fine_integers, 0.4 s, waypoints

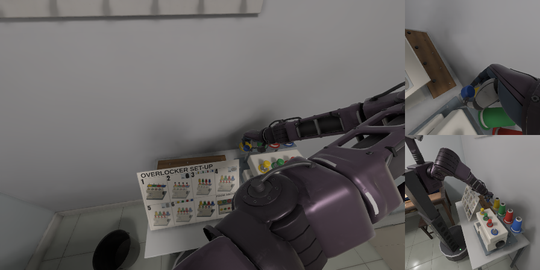R 238 -478 267, 2 -1 -100, 97 -25 2, 13, tips 12 20 104, 13 55 105, 6 37 53, -8 36 48, -18 35 43. Base. Head -45 46. Camera 105 -60 752, 49 -49 -72, -71 -71 0
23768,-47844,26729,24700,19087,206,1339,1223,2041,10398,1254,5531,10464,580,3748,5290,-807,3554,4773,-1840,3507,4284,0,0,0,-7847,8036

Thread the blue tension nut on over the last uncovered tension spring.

15308,-55172,28288,24965,19137,13,0,1325,2540,10299,1353,5036,10367,578,3776,5360,-870,3620,4815,-1745,3507,4373,-3,-13,-2,-7822,8040
